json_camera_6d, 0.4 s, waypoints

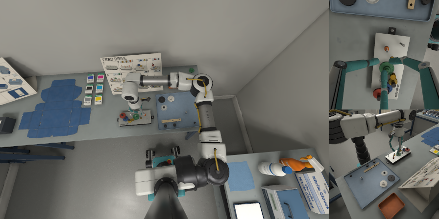R -175 14 942, 0 35 94, -32 89 -34, 25, tips 0 -19 199, 16 10 200, -16 10 199. Base. Camera 1790, 0 -36 -93
{"arm": {"position": [-0.175, 0.014, 0.942], "rotation": [0.948, 0.300, -0.109, -0.320, 0.886, -0.337], "gripper": 0.025, "thumb": [0.000, -0.019, 0.199], "index": [0.016, 0.010, 0.200], "middle": [-0.016, 0.010, 0.199]}, "base": [0.000, 0.000, 0.000]}

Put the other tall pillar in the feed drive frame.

{"arm": {"position": [-0.008, 0.003, 0.945], "rotation": [0.948, 0.298, -0.115, -0.319, 0.885, -0.339], "gripper": 0.025, "thumb": [0.000, -0.019, 0.199], "index": [0.016, 0.010, 0.200], "middle": [-0.016, 0.009, 0.199]}, "base": [0.000, 0.000, 0.000]}
